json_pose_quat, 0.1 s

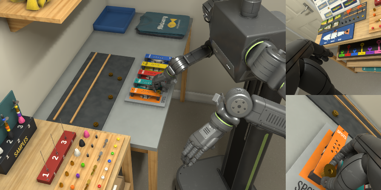R 309 -251 887, 0 1 -100, 87 -50 0, 11, tips 13 22 104, 13 54 105, 6 37 53, -8 34 48, -18 35 43. L 380 390 1206, 0 0 -100, -99 -17 0, 81, tips 13 10 103, 18 -89 104, 3 -90 105, -11 -90 102, -24 -88 86. Base. Camera 668 915 1963, -17 -72 -67, -97 25 -2
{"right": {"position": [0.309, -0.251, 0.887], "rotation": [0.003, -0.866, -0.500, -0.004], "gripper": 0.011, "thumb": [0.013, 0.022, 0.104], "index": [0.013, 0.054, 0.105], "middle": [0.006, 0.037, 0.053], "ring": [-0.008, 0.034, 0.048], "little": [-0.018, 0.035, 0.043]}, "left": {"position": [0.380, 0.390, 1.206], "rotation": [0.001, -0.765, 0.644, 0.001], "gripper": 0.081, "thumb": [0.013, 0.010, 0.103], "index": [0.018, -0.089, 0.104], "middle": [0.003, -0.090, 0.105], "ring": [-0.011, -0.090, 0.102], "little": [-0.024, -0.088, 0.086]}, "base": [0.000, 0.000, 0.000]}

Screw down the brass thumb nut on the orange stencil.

{"right": {"position": [0.309, -0.250, 0.888], "rotation": [0.003, -0.864, -0.504, -0.004], "gripper": 0.012, "thumb": [0.012, 0.020, 0.104], "index": [0.013, 0.054, 0.104], "ring": [-0.008, 0.033, 0.049], "little": [-0.018, 0.034, 0.043]}, "left": {"position": [0.381, 0.390, 1.206], "rotation": [0.000, -0.765, 0.644, 0.001]}}
